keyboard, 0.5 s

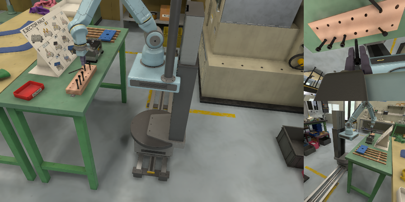R -359 650 1120, -1 100 0, 13 0 99, 12. Base. Camera 1597, 3 63 78, 100 -4 0

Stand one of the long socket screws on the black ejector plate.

> a7 r65 w64 x12
